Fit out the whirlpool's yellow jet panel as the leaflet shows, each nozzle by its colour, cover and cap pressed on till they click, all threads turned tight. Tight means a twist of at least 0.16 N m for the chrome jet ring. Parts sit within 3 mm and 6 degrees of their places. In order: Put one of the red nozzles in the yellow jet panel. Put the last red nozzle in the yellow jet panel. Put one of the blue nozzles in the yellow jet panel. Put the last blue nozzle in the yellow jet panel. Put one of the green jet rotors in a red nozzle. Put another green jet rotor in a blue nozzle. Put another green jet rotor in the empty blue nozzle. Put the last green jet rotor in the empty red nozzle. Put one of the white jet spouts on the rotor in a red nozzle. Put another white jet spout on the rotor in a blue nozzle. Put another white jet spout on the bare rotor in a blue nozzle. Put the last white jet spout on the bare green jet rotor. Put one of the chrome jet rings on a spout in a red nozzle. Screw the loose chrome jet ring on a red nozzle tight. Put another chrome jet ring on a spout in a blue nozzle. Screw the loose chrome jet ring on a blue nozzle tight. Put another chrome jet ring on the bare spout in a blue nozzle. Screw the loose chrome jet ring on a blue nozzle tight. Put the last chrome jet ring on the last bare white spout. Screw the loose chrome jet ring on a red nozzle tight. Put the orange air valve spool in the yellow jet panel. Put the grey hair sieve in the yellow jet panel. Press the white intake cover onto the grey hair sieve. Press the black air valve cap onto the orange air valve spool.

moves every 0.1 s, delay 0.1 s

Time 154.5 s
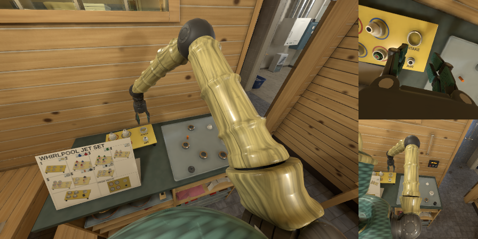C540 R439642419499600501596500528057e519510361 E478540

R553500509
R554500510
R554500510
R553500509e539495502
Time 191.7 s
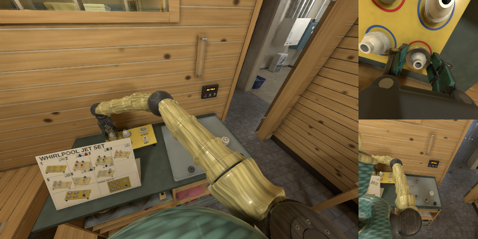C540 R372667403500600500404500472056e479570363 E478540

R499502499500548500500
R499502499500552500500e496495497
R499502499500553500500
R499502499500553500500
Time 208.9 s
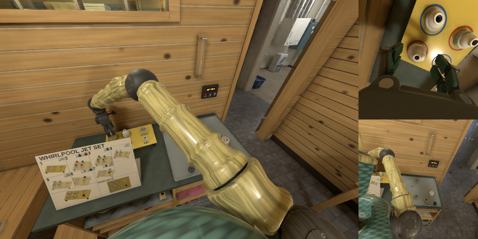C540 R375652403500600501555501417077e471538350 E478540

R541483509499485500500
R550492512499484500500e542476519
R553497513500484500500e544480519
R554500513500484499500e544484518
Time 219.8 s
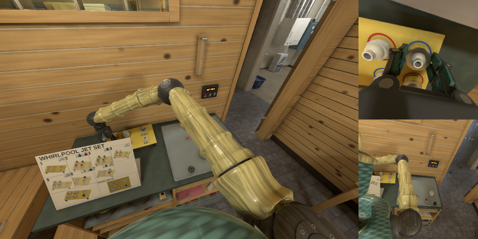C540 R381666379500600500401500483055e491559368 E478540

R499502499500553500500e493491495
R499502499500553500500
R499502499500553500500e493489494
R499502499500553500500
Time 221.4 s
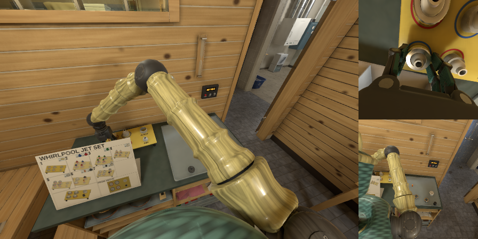C540 R380666379500600500600500508055e474536351 E478540

R499501499500552500500
R500501499500552500500e486490484
R500501499500548500500e492495491
R500501499500542500500e498499498
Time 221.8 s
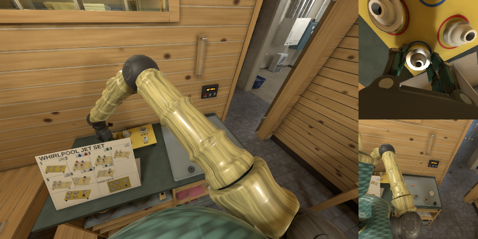C540 R381666379500600500578500437055e469532346 E478540

R500501499500531500500e501501502
R500501499500520500500
R500501499500509500500
hold
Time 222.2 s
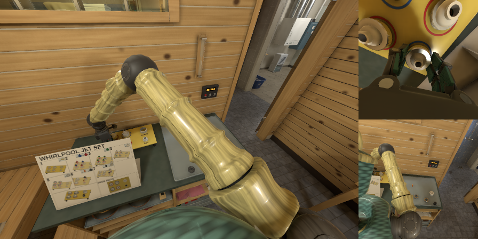C540 R381666379500600500553500415055e469532346 E478540

R500501499500500500500
hold
R500501499500499500511
hold
hold
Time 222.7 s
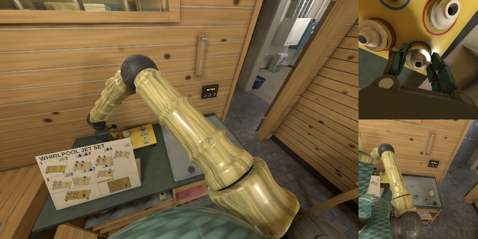C540 R381667379500600500553500415063e469532346 E478540

hold
R500499500500499500500
R500499500500492500500
R500500500500482500500e507505508
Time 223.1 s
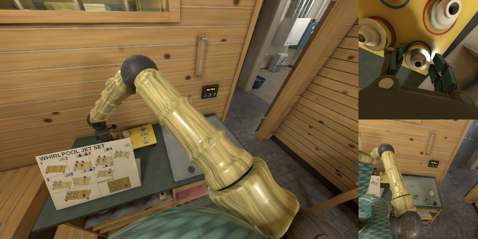C540 R381666379500600500557500418067e469533346 E478540

R500500500500470500500
R500500501500460500500e514510515
R500500501500452500500
R500500500500448500500e516514517
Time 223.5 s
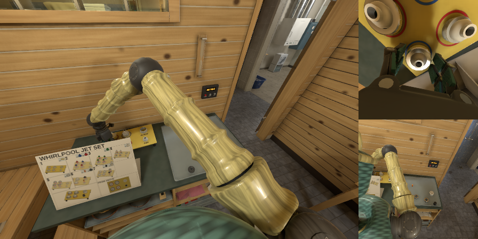C540 R381666379500600500592500461067e474536352 E478540

R500500499500446500500
R501500500500446500500e515514515
R500500500500446500500
R500500500500446500500e513517514
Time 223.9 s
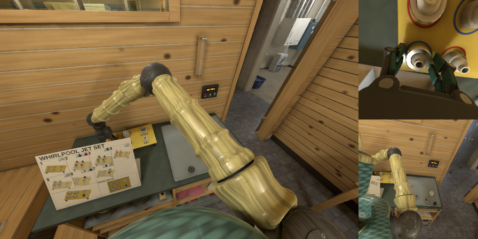C540 R381666379500600500595500530067e479541357 E478540

R500500500500446500500
R500500500500446500500
R500500500500446500500e510515510
R500500500500446500500
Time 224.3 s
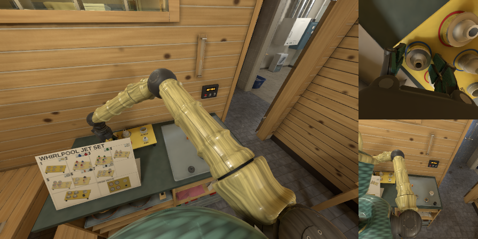C540 R381666379500600500534500594067e485549363 E478540

R500500500500446500500e511515509
R500500500500446500500
R500500500500445500500e508514507
R500500499500446500500
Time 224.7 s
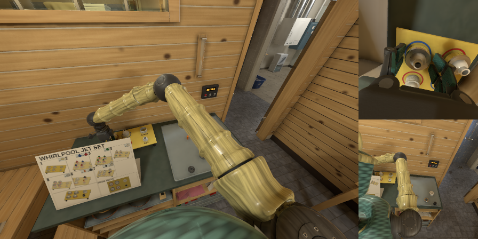C540 R381666379500600500465500594067e488553366 E478540

R500500500500447500500e507511505
R500500500500448500500
R500500499500448500500e507512505
R500500500500448500500
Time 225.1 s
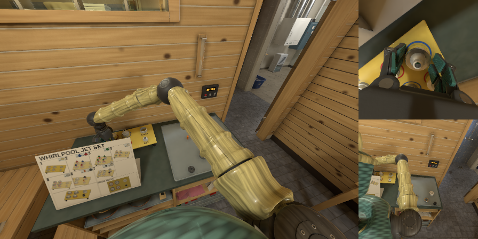C540 R381666379500600500405500532067e491559368 E478540

R500501500500449500500e505512504
R500500500500449500500
R500499500500453500500e504509503
R500500500500460500500
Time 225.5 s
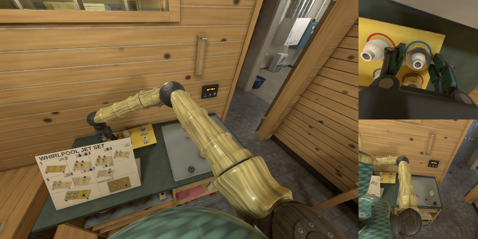C540 R381666379500600500409500459067e493564370 E478540

R500501499500474500500
R500500500500489500500
R500499500500498500500
hold
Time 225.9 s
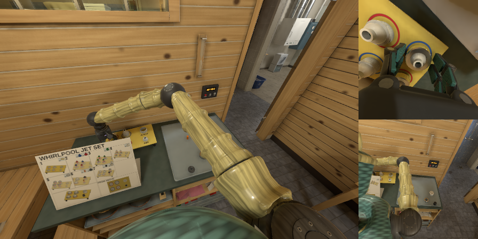C540 R381666379500600500421500439067e493565370 E478540

R500500499500500500483
hold
hold
hold
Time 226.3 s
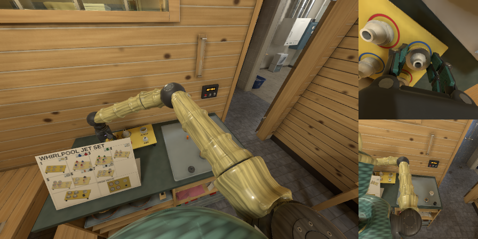C540 R381666379500600500421500438056e493565370 E478540

hold
R500500500500506500493
R500501500500515500504e501500500
R500501500500526500500
R500501500500536500500e497494498
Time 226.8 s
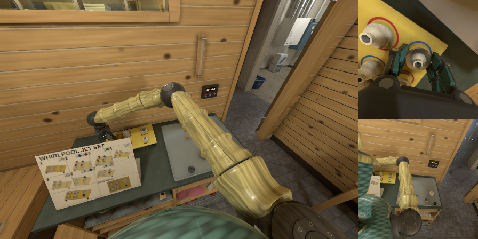C540 R381666379500600500413500451056e493564370 E478540

R500501500500545500500e497494498
R499501500500549500500
R500501500500552500500e497491497
R499501500500553500500
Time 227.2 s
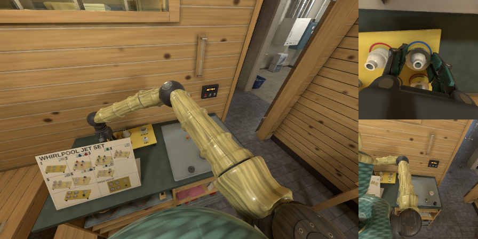C540 R380666379500600500401500516056e491560369 E478540

R499501500500552500500e496490496
R499501500500553500500
R499501500500552500500e495489495
R499501500500552500500
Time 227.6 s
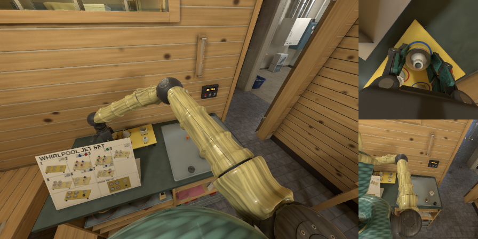C540 R380667379500600500442500581056e489556367 E478540

R499501500500553500500e493489494
R499501500500552500500
R499501500500552500500e491487492
R499501500500552500500e491487492
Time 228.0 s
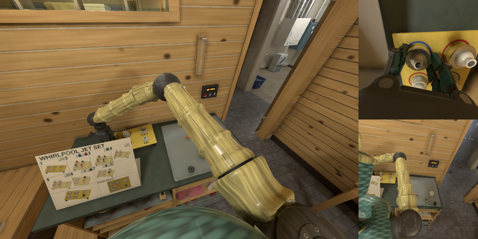C540 R381666379500600500516500599056e485550364 E478540

R499501500500553500500
R499501500500553500500e489487490
R499501500500552500500
R499501500500552500500e489487489
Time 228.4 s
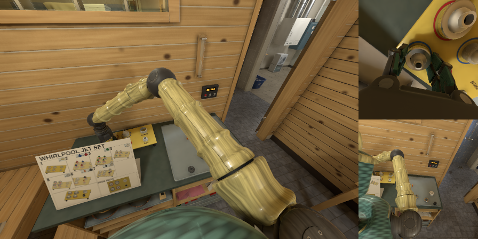C540 R381667379500600500581500559056e481544360 E478540

R499501500500553500500
R499501499500552500500e488487487
R499501499500552500500
R499501499500552500500
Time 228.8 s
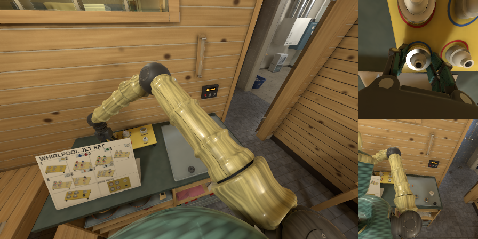C540 R381667379500600500600500494056e477540356 E478540

R499501499500549500500e486488485
R499500499500544500500
R500500499500534500500
R500500499500524500500
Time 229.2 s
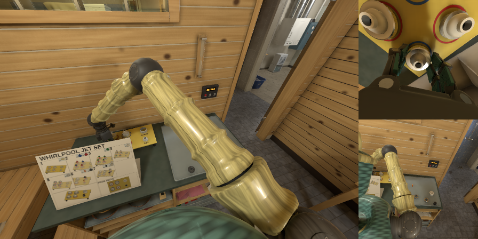C540 R381667379500600500571500430056e472535349 E478540

R500500499500512500500
R500500499500504500500
hold
R500500499500500500500
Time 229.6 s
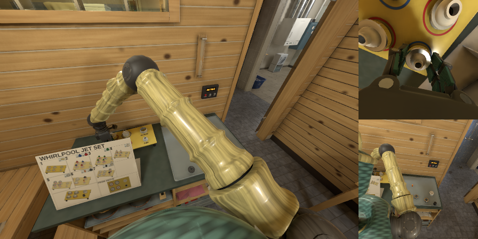C540 R381667379500600500553500415056e469533346 E478540

R499500499500500500511
hold
R500500500
hold
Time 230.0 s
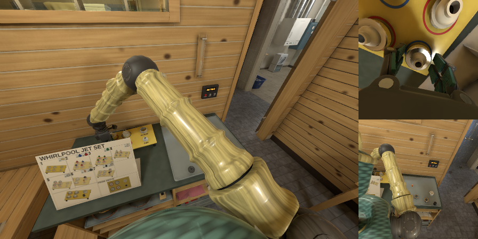C540 R380667379500600500553500415067e469533346 E478540

hold
R500500500500494500500e504504505
R500500499500486500500
R500500500500474500500
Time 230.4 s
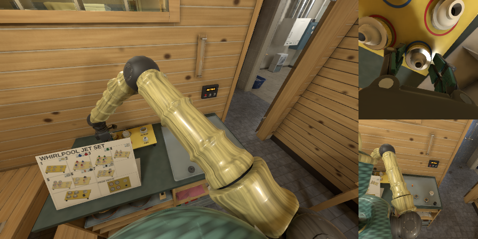C540 R381667379500600500561500421067e471534348 E478540

R500499500500462500500
R500500500500454500500e514512516
R500500500500448500500
R500500500500447500500e515516517
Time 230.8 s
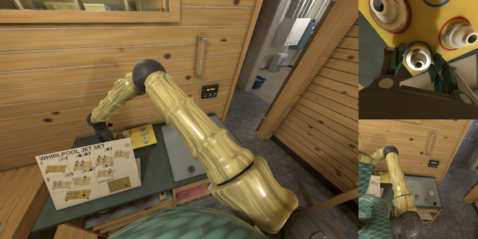C540 R381667379500600500594500465067e474537352 E478540

R500499500500446500500
R500500500500446500500e514516514
R500500500500445500500
R501501500500445500500e512515512
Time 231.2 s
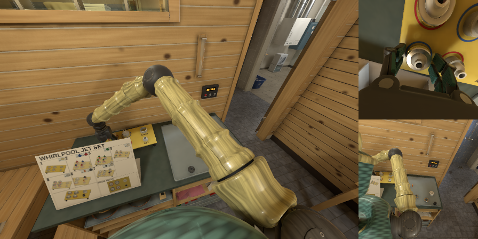C540 R381667379500600500585500552067e482545360 E478540

R500500500500446500500
R500500499500446500500e510515510
R499500500500446500500
R500500500500445500500e510516509
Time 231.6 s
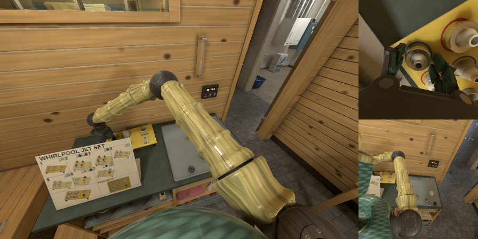C540 R381667379500600500520500598067e486551364 E478540

R500500500500446500500
R501500500500446500500e509513507
R500500499500447500500
R500500500500447500500e507511505
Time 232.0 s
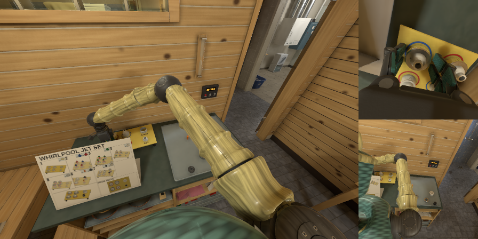C540 R381667379500600500444500583067e489556367 E478540

R500500500500447500500
R500500500500448500500e506513505
R500500500500448500500
R500501499500449500500e506511504
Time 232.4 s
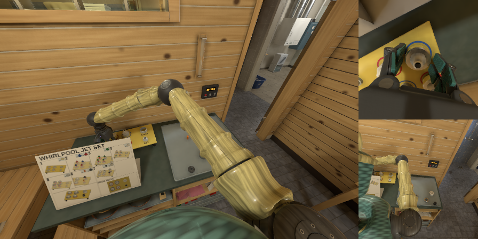C540 R381667379500600500404500528067e491560368 E478540

R500499500500448500500
R500500500500451500500e505509503
R500500500500457500500
R500500500500469500500
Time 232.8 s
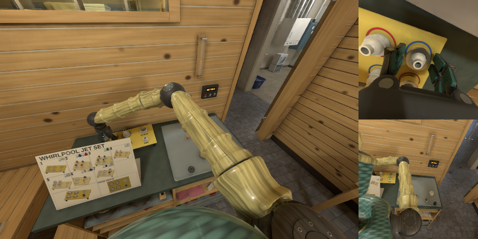C540 R381667379500600500410500456067e493564370 E478540

R499499500500485500500
R500500499
hold
hold
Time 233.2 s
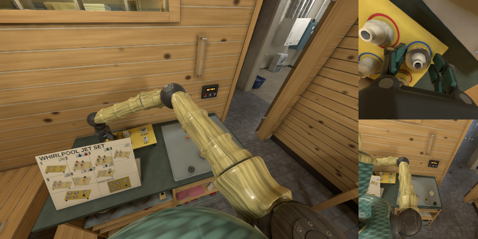C540 R381667379500600500421500438067e493565370 E478540

hold
R500500500500500500483
hold
hold
hold
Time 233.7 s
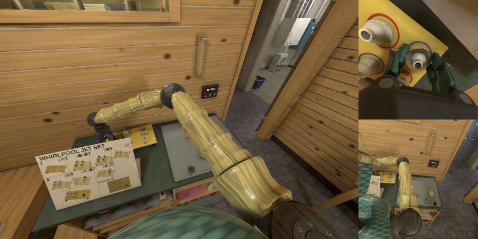C540 R381667379500600500421500438056e493565370 E478540

hold
R500500500500500500493
R500500500500504500504
R500501500500512500500e500501500
R500501500500522500500
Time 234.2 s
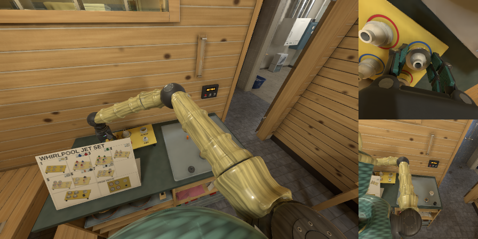C540 R381667379500600500418500442056e493565370 E478540

R500501500500533500500e498497499
R500501500500543500500
R500501500500549500500e497494498
R500501500500552500500
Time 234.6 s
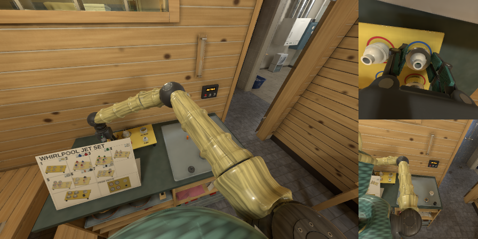C540 R381667379500600500400500501056e492563369 E478540

R500501500500552500500e496492497
R500501499500552500500
R499501499500552500500e495488495
R499501499500553500500e494489495
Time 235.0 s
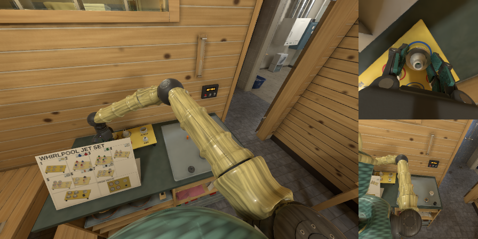C540 R381667379500600500429500571056e490558368 E478540

R499501499500553500500
R499501500500553500500e493488494
R499501500500553500500e493489494
R499501500500552500500e493490494
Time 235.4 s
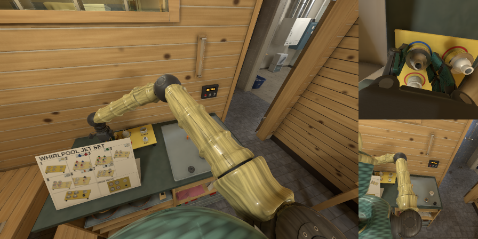C540 R381667379500600500501500600056e487553365 E478540

R499501500500552500500
R499501500500552500500e490486491
R499501500500553500500e490487491
R499501499500553500500
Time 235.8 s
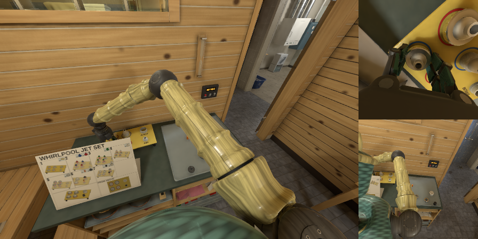C540 R381667379500600500571500571056e483547362 E478540

R499501500500552500500e489487489
R499501500500552500500
R499501500500552500500e488487488
R499501500500552500500
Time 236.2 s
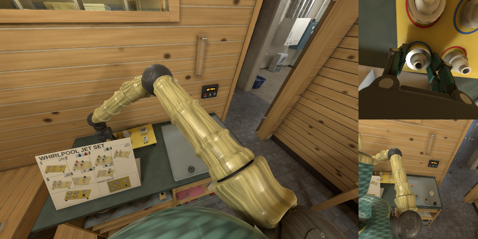C540 R381667379500600500600500500056e478541357 E478540

R499501500500552500500e487487486
R499501499500551500500
R499500499500547500500e488489486
R500500499500538500500
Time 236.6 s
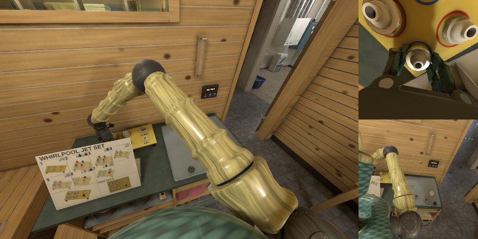C540 R381667379500600500574500432056e473536351 E478540

R500500500500526500500
R500500500500515500500
R500500499500506500500
hold
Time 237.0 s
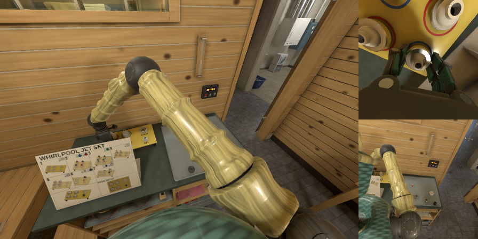C540 R381667379500600500554500416056e470534348 E478540

hold
R500500499500500500511
hold
R500500500
